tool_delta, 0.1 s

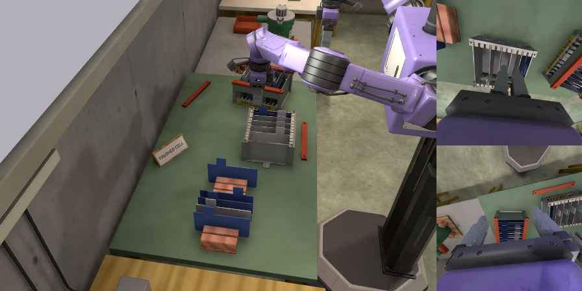R 369 652 1295, 0 100 0, -21 0 -98, 94. L 115 762 1089, 0 100 1, 18 -1 98, 13. Base. Camera 944, -1 66 75, 100 2 0

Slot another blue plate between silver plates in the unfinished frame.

R500501500500500500500 L524429498500500500500 B500500500
